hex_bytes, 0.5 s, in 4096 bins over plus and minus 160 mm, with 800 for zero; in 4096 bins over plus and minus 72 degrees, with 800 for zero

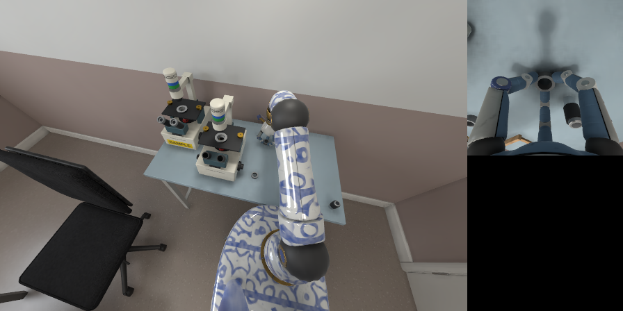R 190 701 580, -1 100 0, 100 1 10, 27, tips 0 -21 146, 18 11 146, -19 11 146. Base. Camera 717, 0 83 56, 100 0 0

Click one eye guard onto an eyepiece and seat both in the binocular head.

7DC87F6558007FF82AEAA800800800800800800800800800800800800
